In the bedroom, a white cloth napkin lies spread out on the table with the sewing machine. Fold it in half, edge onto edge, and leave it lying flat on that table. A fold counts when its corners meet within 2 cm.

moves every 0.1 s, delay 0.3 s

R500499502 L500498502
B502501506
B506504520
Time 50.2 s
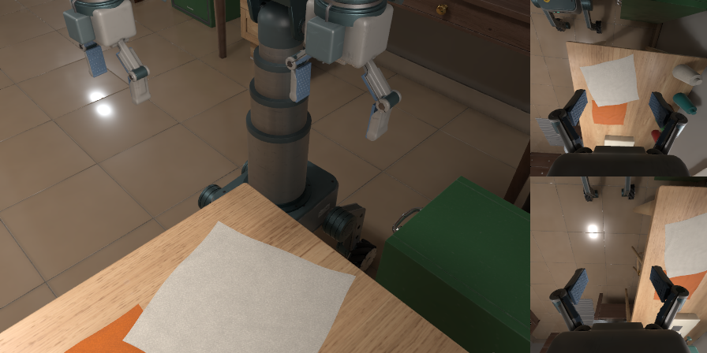C543 R450599404500600500574500432096e403555469 L524583366500600500574500432096e599531392

B511508537
B516512551
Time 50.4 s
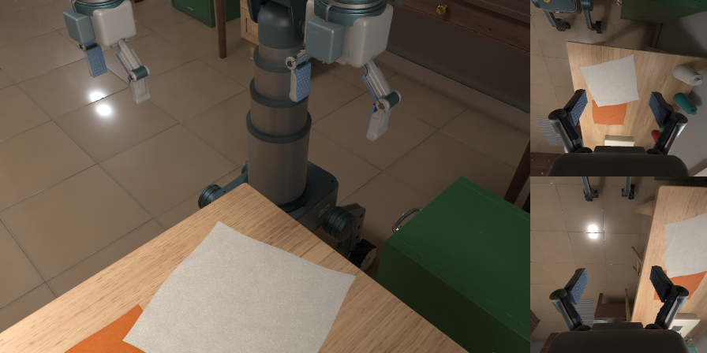C543 R451599404500600500574500433096e403555468 L525583366500600500574500433096e600531392

B518514559
B518513558
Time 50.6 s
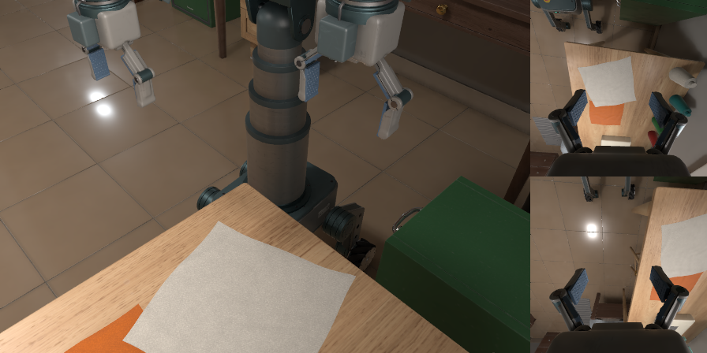C543 R453598401501600499576499435096e403555465 L529583365500600499576499435096e602531393

B515511549
R500497503 B510507535
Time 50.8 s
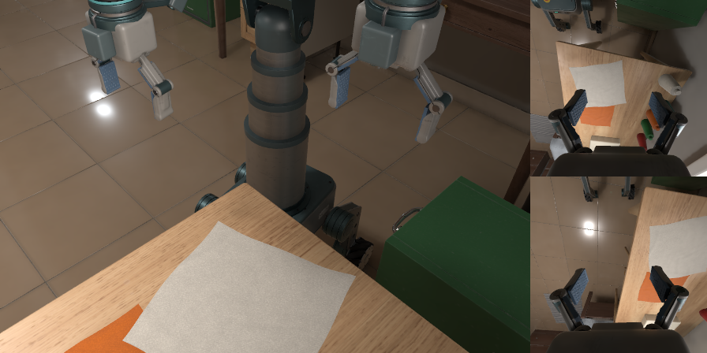C543 R464599389501600500583499444096e408555446 L542583362500600500583500444096e614531398

B504503517
L496496505
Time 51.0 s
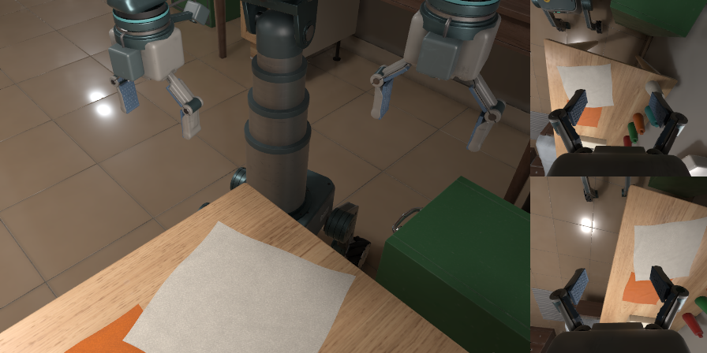C543 R471599382500600500586500449096e410555439 L551583360500600500586500449096e618531400

hold
hold
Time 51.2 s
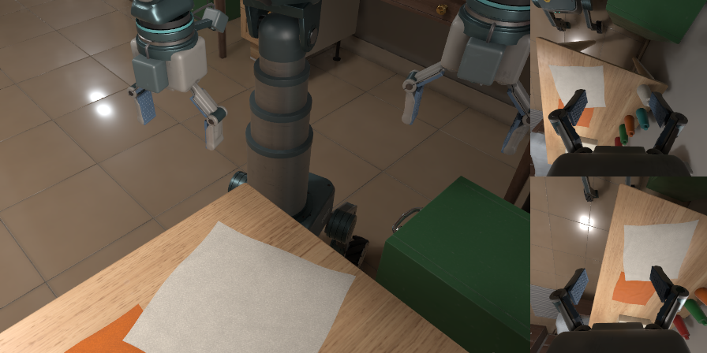C543 R477599377500600500588500453096e414555429 L558584359499600500588501453096e624531404

hold
hold
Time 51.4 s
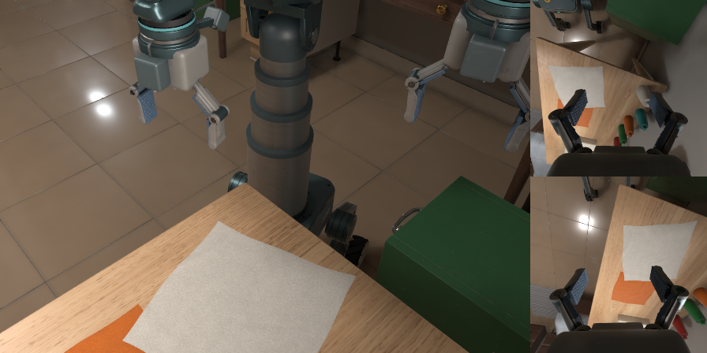C543 R476598379500600500588500453096e413555430 L557583360500600500588500453096e623530404

hold
hold
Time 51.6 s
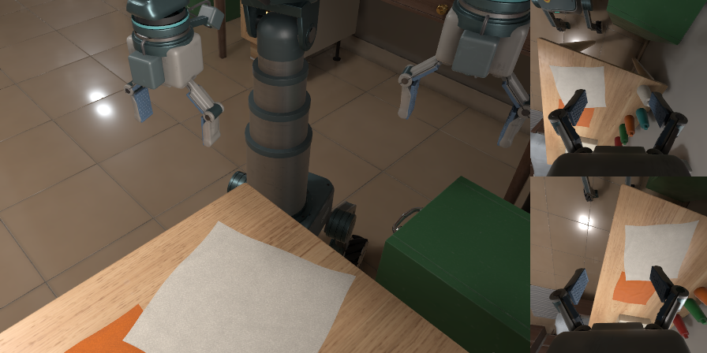C543 R475598379501600500588499453096e413555430 L556583360500600500588499453096e623530404

hold
hold
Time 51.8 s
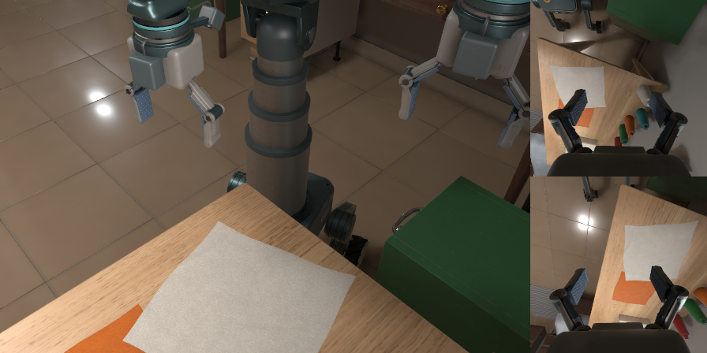C543 R476599379500600500588500453096e413555430 L557583360500600500588500453096e623530404

R498502496500507500494 L491503496500507500494
R498507489500514500483 L481508489500514500483
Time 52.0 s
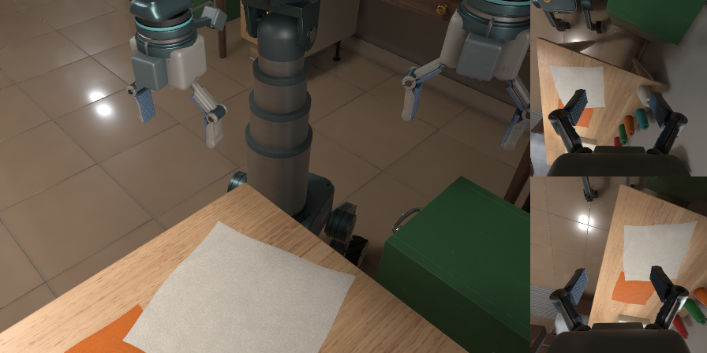C543 R476599378500600500588500453096e414555429 L557583360500600500588500453096e623531404

R498512483500520500500 L472514483500520500500
R497515480499525500486 L467519479499525500482
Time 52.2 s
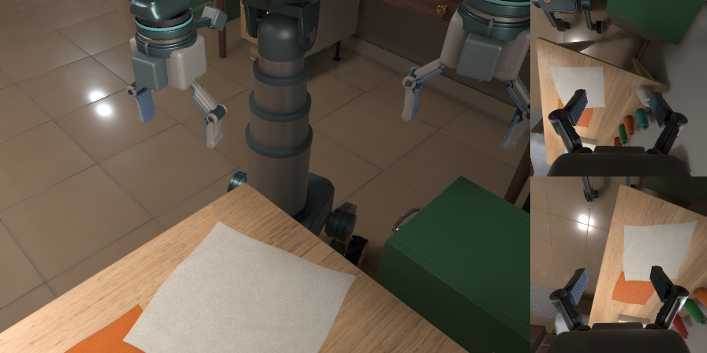C543 R476599378500600500588500452096e414555429 L557583360500600500588500452096e623531404

R497518478499529500500 L463523477499529501500
R498522479499531500483 L462527476499532501483
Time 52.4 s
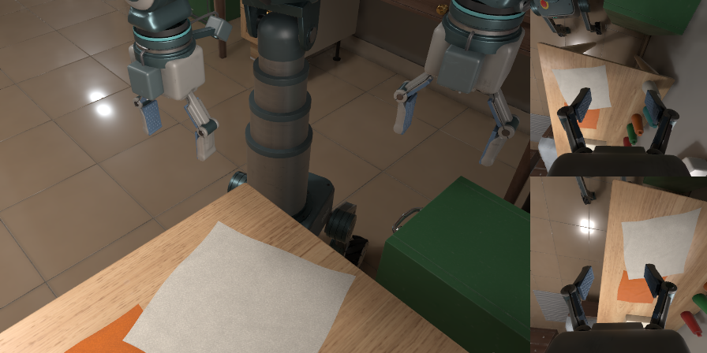C543 R476602374500600501578500438079e416556428 L550587355500600501578500438079e616525399

R498525480499531500500 L463531476499532501500
R498526482499531500483 L465535478499532501483
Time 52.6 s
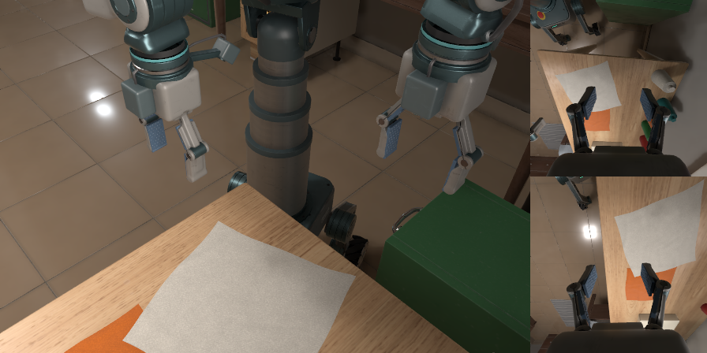C543 R475605370500600500567500426068e417557427 L545591351501600500568500427067e612523396

R498527485499532500500 L468538481499533501500
R499528487499532500487 L472541483499533501487
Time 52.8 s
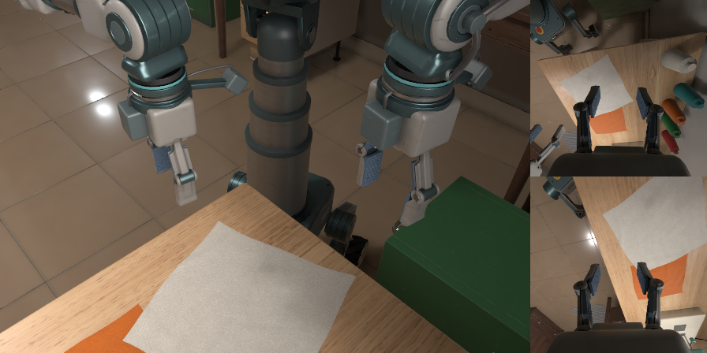C543 R475610365500600500548500412055e420560426 L537597346501600500549500413055e603522389

R499530490499531500500 L476545485499532501500
R499530493499531501500 L481547488499531501500
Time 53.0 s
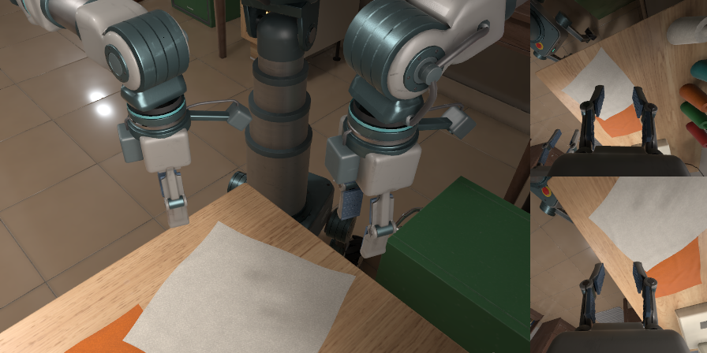C543 R474616361500600501526500404043e423563425 L529605341501600501527500404043e594523382

R500528496499528501500 L487545493499529501500
R499524498499524500500 L492540497499525501500
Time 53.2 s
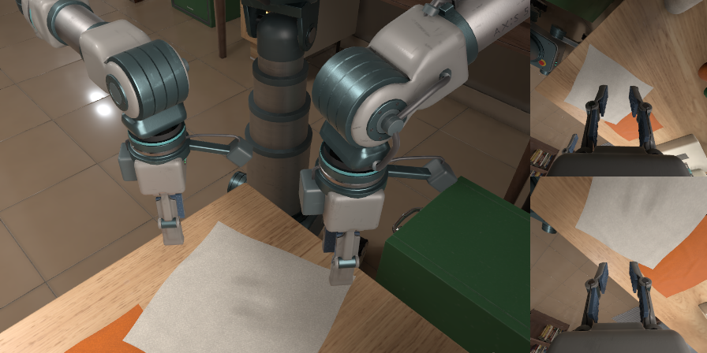C543 R474623358501600501503501400034e426566424 L524614337501600501503501400034e587527377

R500518500499519500500 L496531499499520501500
R500513502499514500500 L498522500499515501500
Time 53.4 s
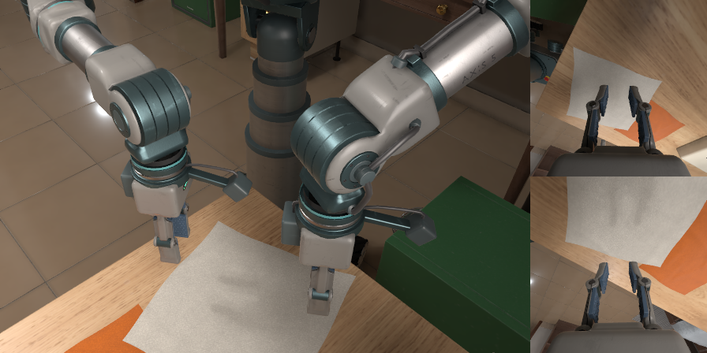C543 R474630356500600501480501402034e428570423 L520625334501600501480501402034e581533372

R500506502499508500500 L499511501499508501500
hold
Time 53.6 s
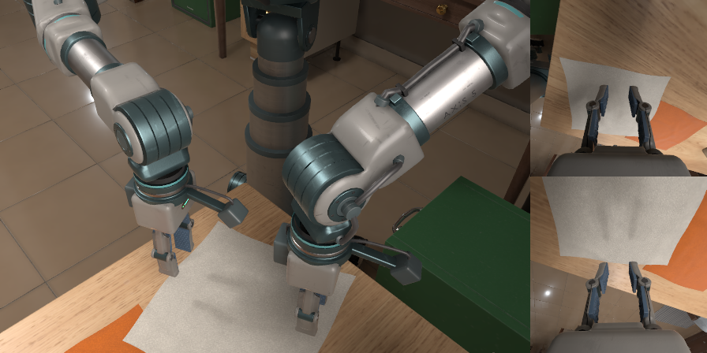C543 R474635355500600500463500407034e430573423 L519633333501600501464501407034e577538370

hold
hold
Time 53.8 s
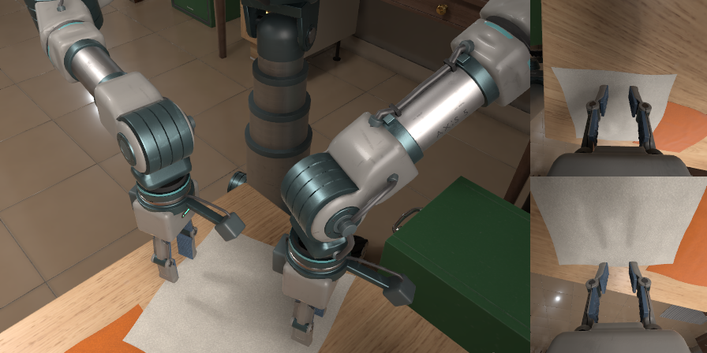C543 R474638355500600500455500411034e430575423 L518638333500600500455500411034e576541369

hold
R499497502 L500497502
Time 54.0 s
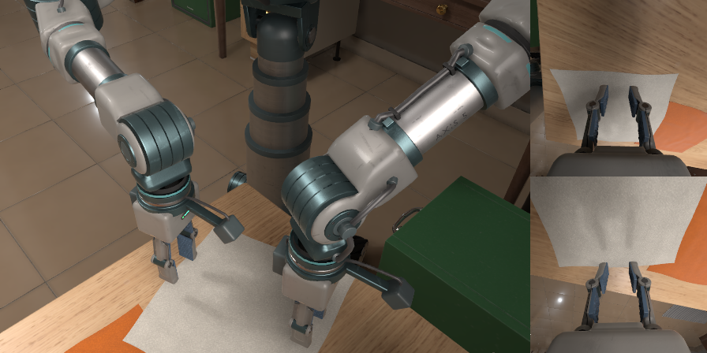C543 R474638356500600500454500411034e430575423 L518638333500600500454500411034e576541368

R499496503
L500497502
hold
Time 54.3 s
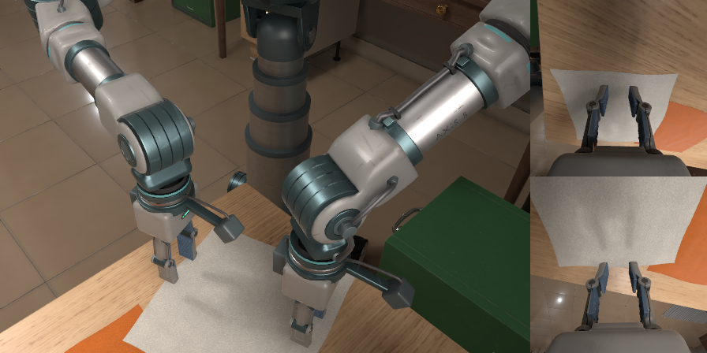C543 R474638356500600500454500411034e430575423 L518638333500600500454500411034e576541369

hold
R500499502
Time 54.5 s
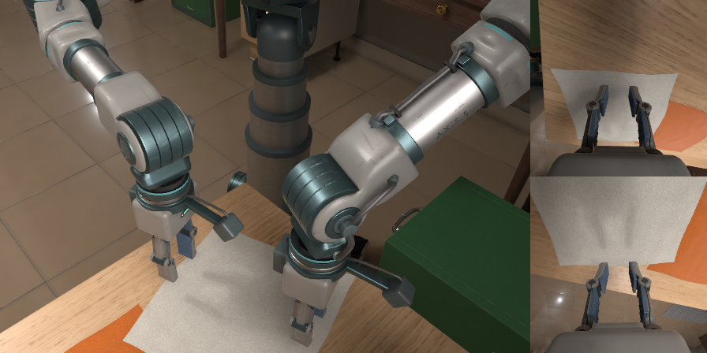C543 R474638356500600500454500411034e429575423 L518638333500600500454500411034e576541369

R502506502 L502505502
R504514502 L503513503
R505517502 L504517503
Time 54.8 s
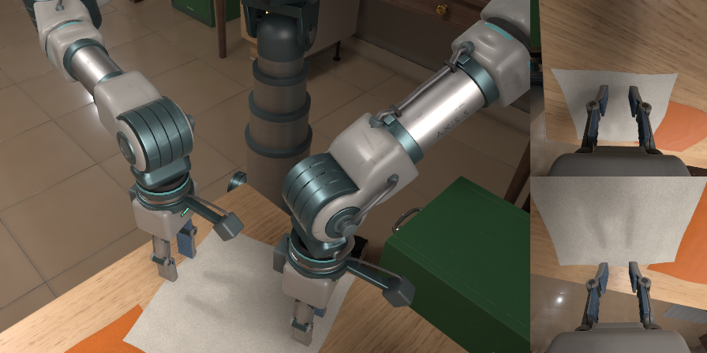C543 R474638356500600500454500411034e429575423 L518638333500600500454500411034e577541369

R503516501500499500500 L503515502
R501512502 L501511502
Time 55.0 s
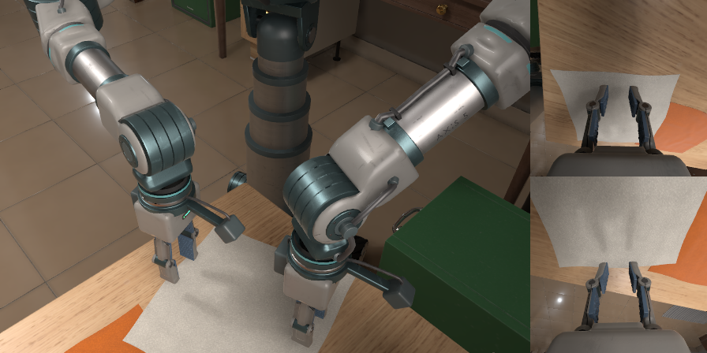C543 R475640356500600500454500411034e430575423 L519640333500600500454500411034e577542369

R500507502 L500507502
R500504502 L499503502500500500500
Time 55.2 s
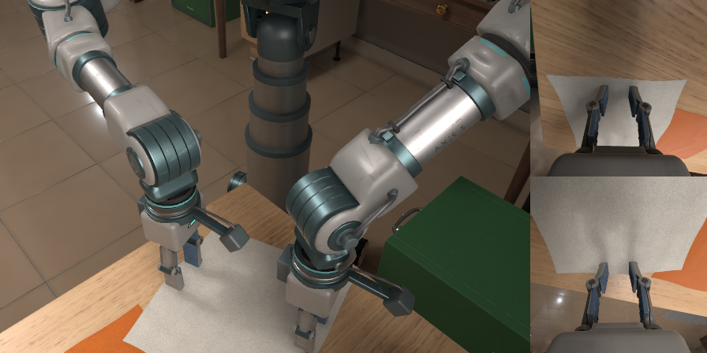C543 R476644356500600500455500411034e431578423 L520644334500600500454500411034e576544368

R500503502 L499502501
L500502501
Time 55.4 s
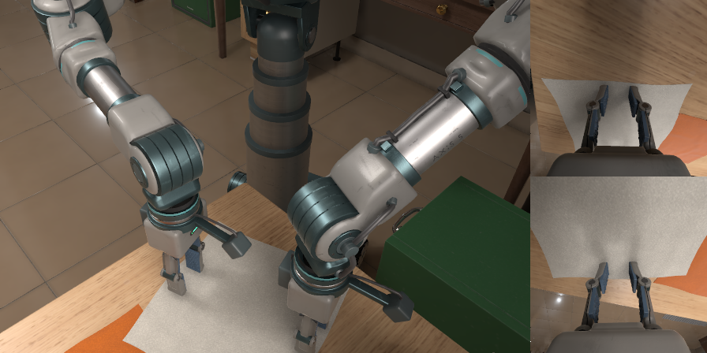C543 R476647356500600500455500411034e432579423 L520646334500600500455500411034e576545368

hold
R500502501
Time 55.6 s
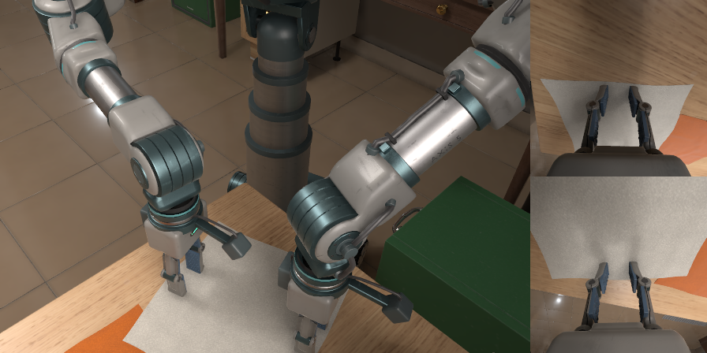C543 R476647356500600500455500411034e433580423 L520647334500600500455500411034e575546367

hold
hold
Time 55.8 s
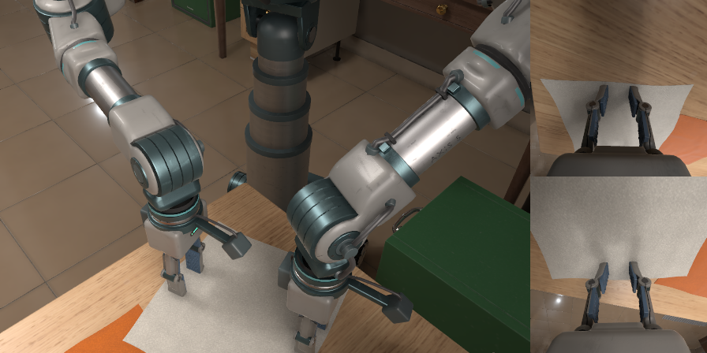C543 R476647356500600500455500411034e433580423 L520647334500600500455500411034e575546367

R500502501500500500497 L500502501500500500497
hold
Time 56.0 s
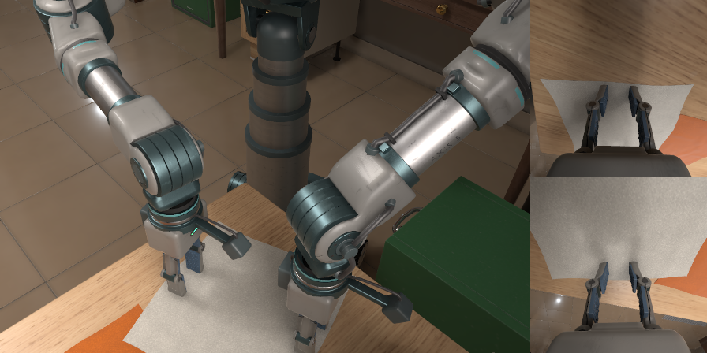C543 R476647356500600500455500411034e433580423 L520647334500600500455500411034e575546367

R500502501500500500495 L500502501500500500494
hold
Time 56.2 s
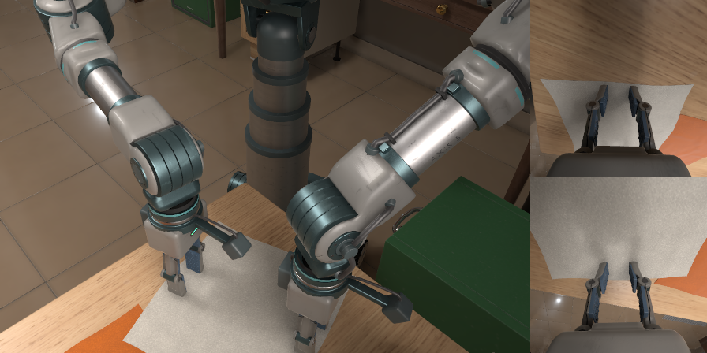C543 R476647356500600500455500411034e433580423 L520647334500600500455500411034e575546367

R499502501500500500496 L500502501500501500495
hold
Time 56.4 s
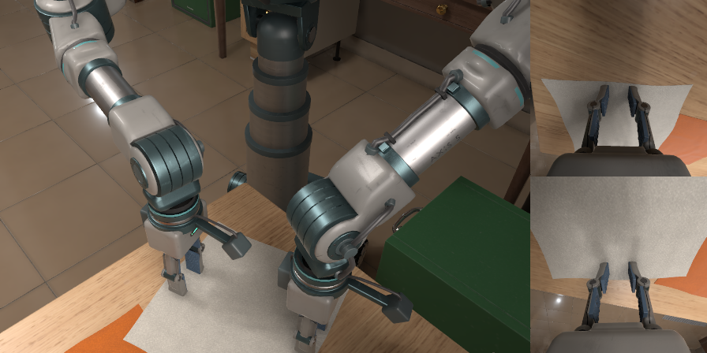C543 R476647356500600500455500411030e433580423 L520647334500600500455500411030e575546367

R499502502500500500496 L500501502500500500496
hold
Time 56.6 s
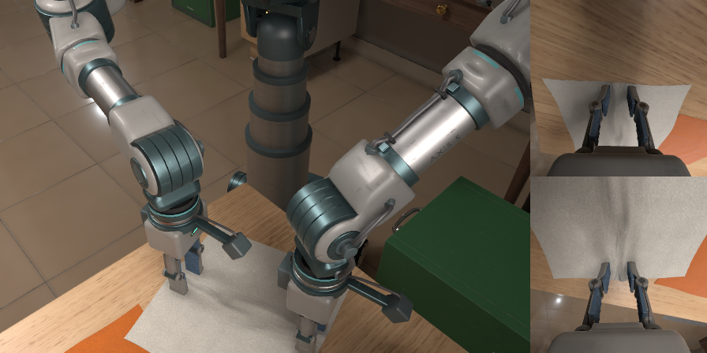C543 R476647356500600500455500411025e433580423 L520647334500600500454500411024e575546367

R500502501500501500496 L500502501500500500496
hold
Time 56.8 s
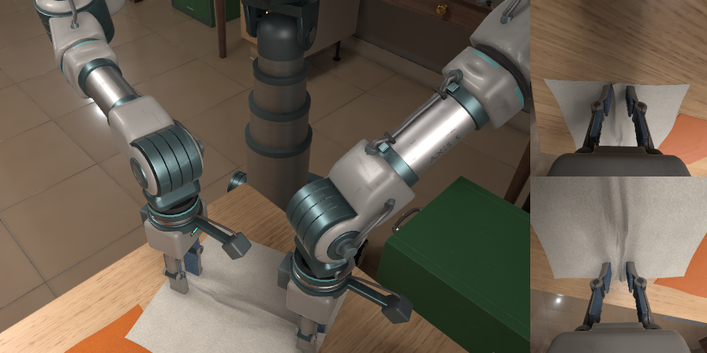C543 R476647356500600500455500411023e433580423 L520647334500600500454500411022e575546367

R500501502500500500496 L500501501501500500496
R500502502500499500500
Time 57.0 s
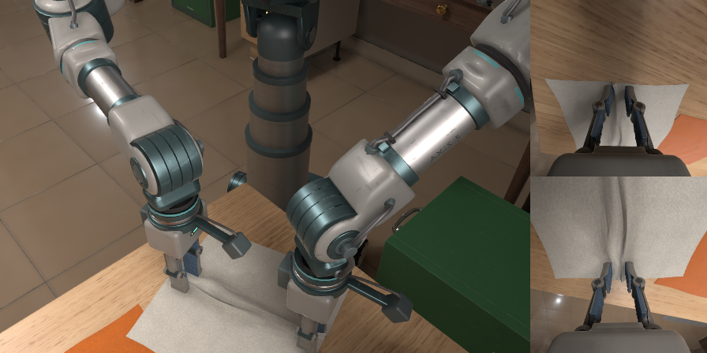C543 R476647356500600500455500411019e433580423 L520647334500600500454500411018e575546367

R499502501500499500496 L500502502500500500496
hold
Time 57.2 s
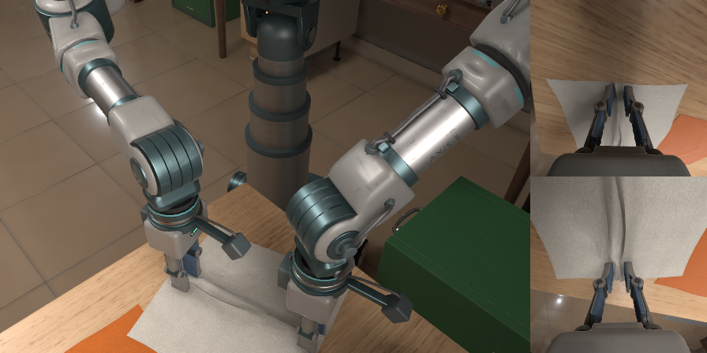C543 R476647356500600500455500411014e433580423 L520647334500600500454500411013e575546367

R500501502500500500497 L500502502500500500497
hold
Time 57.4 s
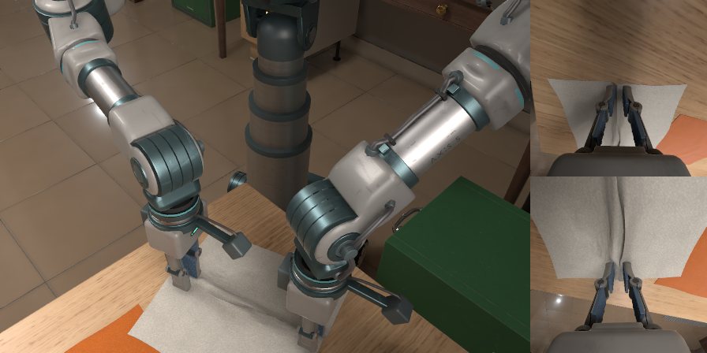C543 R476647356500600500455500411012e433580423 L520647333500600500454500411011e575546367

R499502501500501500495
L501501502500500500495
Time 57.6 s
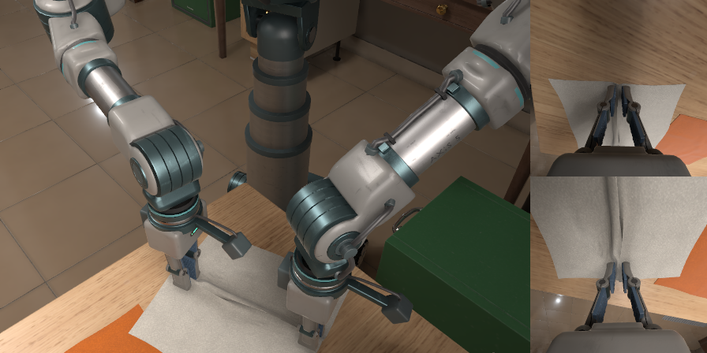C543 R476647356500600500456500410008e433580423 L520647334500600500454500411007e575546367

hold
hold
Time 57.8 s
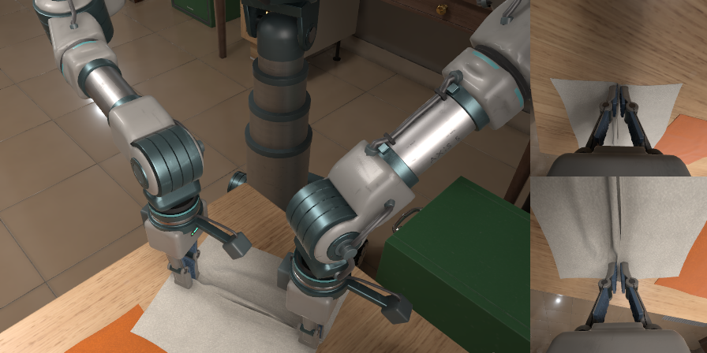C543 R476647356500600500455500411003e433580423 L520647333500600500455500411004e575546367

R499486501499500501500 L500486500500500500500
R498470498498500502500 L498470498498500501500
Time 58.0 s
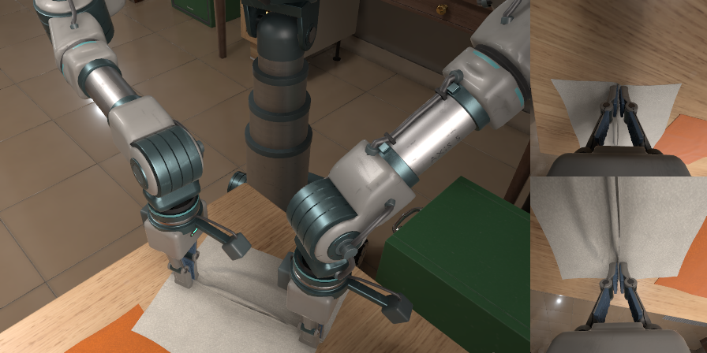C543 R476647356500600500455500411002e433580423 L520647334500600500455500411002e575546367

R495457493495500503500 L495456493495500503500
R493453490492500504500 L493452489492500504500
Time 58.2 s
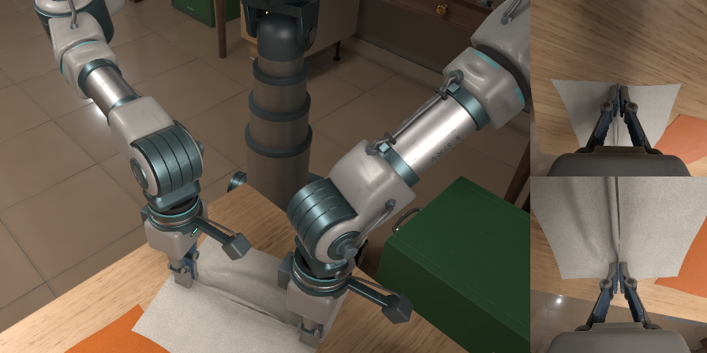C543 R476645356500600499455499411002e432579423 L520645333500600500455500411002e576545368

R489453483490500505500 L489453482490500504500
R487458477490500505500 L487458478490500504500
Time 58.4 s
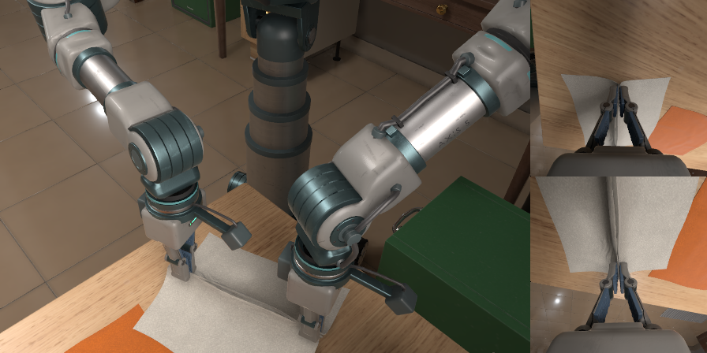C543 R475637354498600496455495411002e431574423 L519636332498600496455496411002e579540369

R487466476491500505500 L487466476491500505500
R489475480492500504500 L489475479492500504500
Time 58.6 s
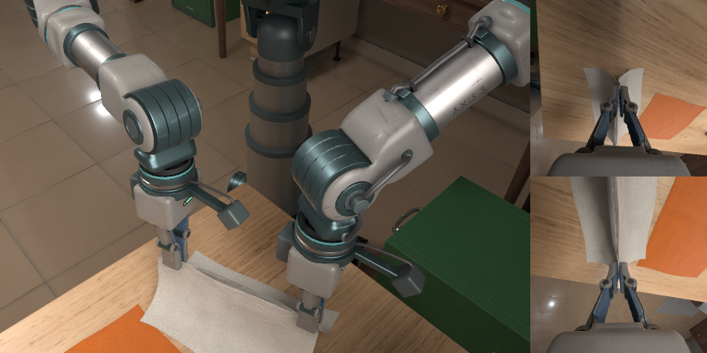C543 R474629352495599490455489411002e430571423 L518628329495599491455489412002e580538370

R493486489494500503500 L493486489495500502500
R497494498 L497494498
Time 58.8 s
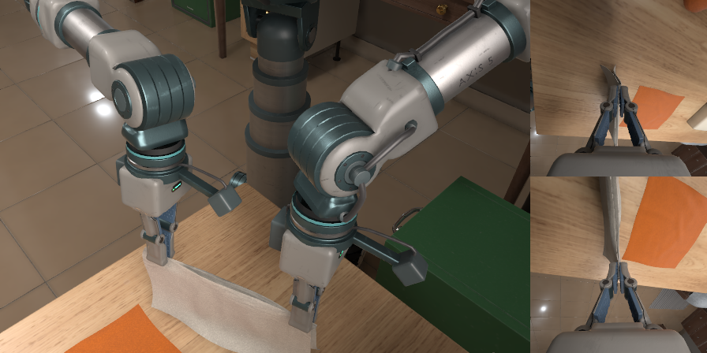C543 R470619345491598482456480413002e431563422 L514619322491598482455480413002e580533372

hold
hold
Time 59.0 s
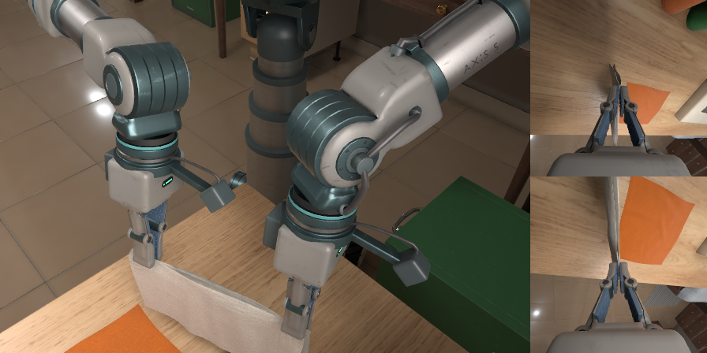C543 R469616342489597479456476413002e431562422 L513616319489597479456476413002e580533372

hold
hold
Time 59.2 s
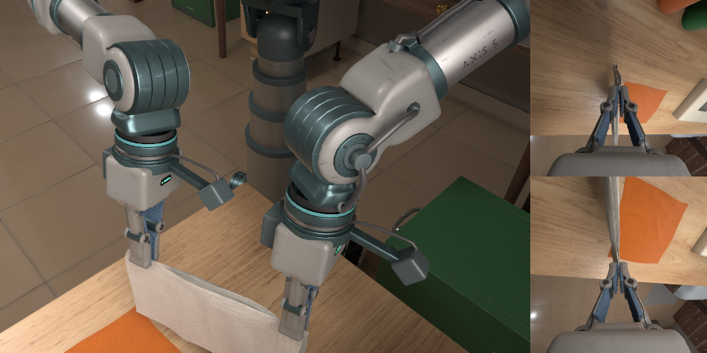C543 R469616342488597477456474414002e431561422 L512615319489597478456476414002e580532372

hold
R499499502
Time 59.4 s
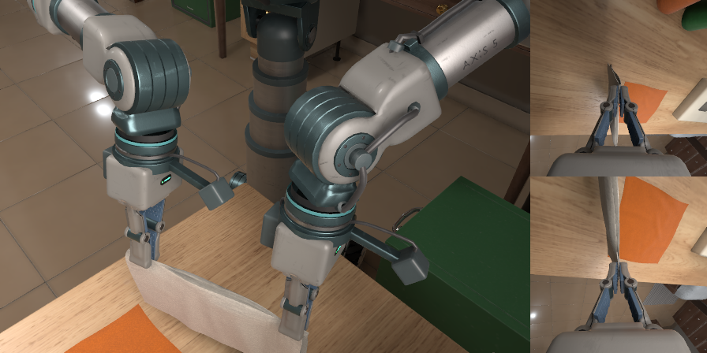C543 R469616342488597477456474414002e431561422 L513615319489597478456476414002e580532372

hold
L500499501499500500500
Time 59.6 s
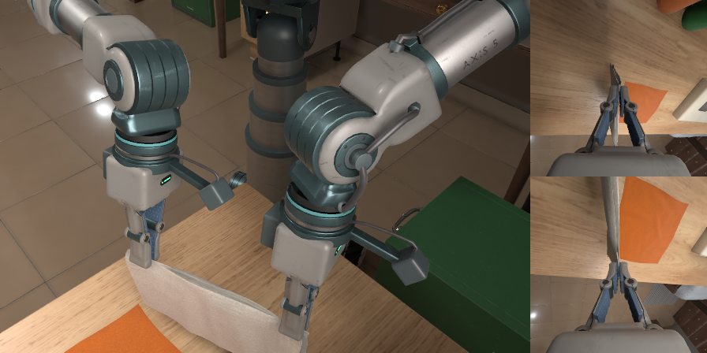C543 R469616342488597477456474414002e431561422 L513615319489597478456476414002e580532372

hold
hold
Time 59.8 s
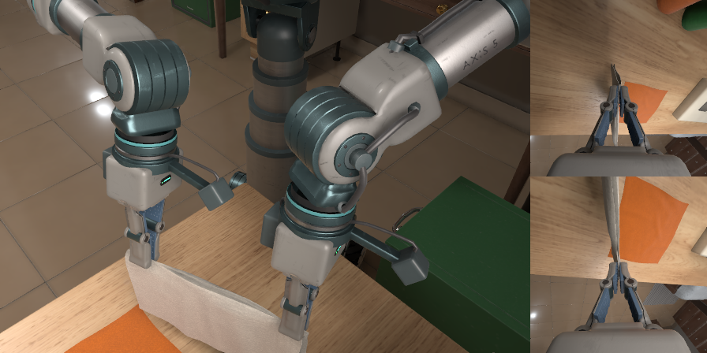C543 R469616342488597477456474414002e431561422 L513615319489597478456476414002e580532372

hold
hold
